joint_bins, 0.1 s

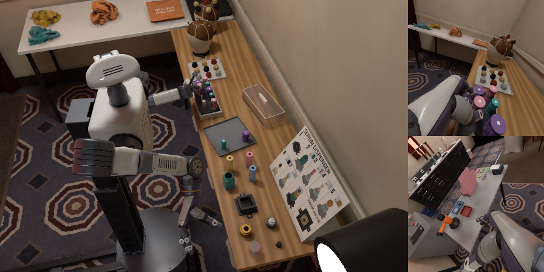R joints 2 144 -9 140 -94 81 49, 344 -495 433, 61 -60 -51, -79 -46 -41, 96, tips 15 -12 123, 21 106 124, 4 106 125, -13 107 122, -28 104 102. L joints -27 25 25 115 -25 -77 138, 330 620 121, 63 46 -63, 59 -80 0, 14, tips 14 -26 124, 15 -65 125, 7 -45 62, -11 -43 55, -22 -42 51. Torso joints 789. Base. Camera 375 -999 1439, -1 68 -74, 100 -3 -5

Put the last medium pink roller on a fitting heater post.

128 128 128 128 128 128 128 255 128 128 128 128 128 128 128 128 128 128 128 128 128 128 128 128 127 127 126 127 130 130 2 128 128 128 128 128 128 128 128 128 128 128 128 128 128 128 128 128 128 128
